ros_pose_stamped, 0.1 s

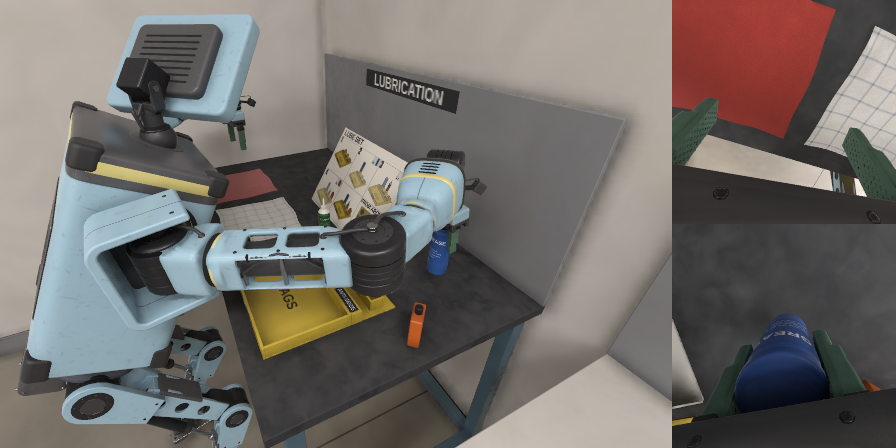R 649 -341 144, 18 -1 -98, -12 -99 -1, 50. L 422 481 212, -1 0 -100, 0 -100 0, 110. Base. Camera 66 -773 629, 45 72 -53, 84 -54 -1
right_pose: {position: {x: 0.6487, y: -0.3408, z: 0.1444}, orientation: {x: 0.994, y: -0.060, z: 0.089, w: 0.001}}
right_gripper: {position: 0.0501}
left_pose: {position: {x: 0.4216, y: 0.4812, z: 0.2118}, orientation: {x: -1.000, y: 0.000, z: 0.004, w: 0.001}}
left_gripper: {position: 0.1100}
base: {forward: 0.0000, left: 0.0000, turn_left: 0.000}

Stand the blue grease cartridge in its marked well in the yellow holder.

right_pose: {position: {x: 0.6487, y: -0.3410, z: 0.1449}, orientation: {x: 0.994, y: -0.060, z: 0.088, w: 0.002}}
right_gripper: {position: 0.0401}
left_pose: {position: {x: 0.4218, y: 0.4811, z: 0.2117}, orientation: {x: -1.000, y: 0.000, z: 0.004, w: 0.001}}
base: {forward: -0.0196, left: 0.0320, turn_left: -0.002}
